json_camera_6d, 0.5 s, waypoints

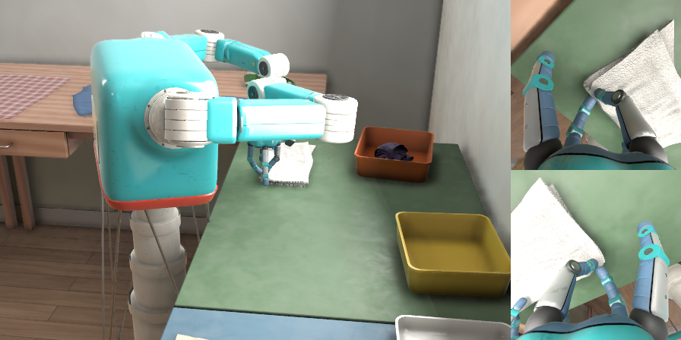R 22 0 1702, -1 91 41, -100 1 -5, 0, tips 0 -5 123, 76 0 122, 0 9 123, -75 0 122. L 51 -98 1922, 0 91 41, 100 -2 5, 1, tips 0 6 123, 75 0 122, 0 -9 123, -75 0 122. Base. Camera 1545, 0 -91 -42
{"right": {"position": [0.022, 0.000, 1.702], "rotation": [0.048, 0.414, -0.909, -0.999, 0.014, -0.046], "gripper": 0.000, "thumb": [0.000, -0.005, 0.123], "index": [0.076, 0.000, 0.122], "middle": [0.000, 0.009, 0.123], "ring": [-0.075, 0.000, 0.122]}, "left": {"position": [0.051, -0.098, 1.922], "rotation": [-0.051, -0.412, 0.910, 0.999, -0.019, 0.048], "gripper": 0.001, "thumb": [0.000, 0.006, 0.123], "index": [0.075, 0.000, 0.122], "middle": [0.000, -0.009, 0.123], "ring": [-0.075, 0.000, 0.122]}, "base": [0.000, 0.000, 0.000]}

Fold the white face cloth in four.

{"right": {"position": [0.013, 0.006, 1.705], "rotation": [0.048, 0.415, -0.909, -0.999, 0.012, -0.047], "gripper": 0.000, "thumb": [0.000, 0.025, 0.096], "index": [0.075, 0.000, 0.122], "middle": [0.000, -0.031, 0.082], "ring": [-0.075, 0.000, 0.122]}, "left": {"position": [0.042, -0.091, 1.926], "rotation": [-0.052, -0.412, 0.910, 0.999, -0.017, 0.049], "gripper": 0.000, "thumb": [0.000, -0.025, 0.096], "index": [0.076, 0.000, 0.122], "middle": [0.000, 0.032, 0.081], "ring": [-0.075, 0.000, 0.122]}, "base": [0.000, 0.000, -0.001]}
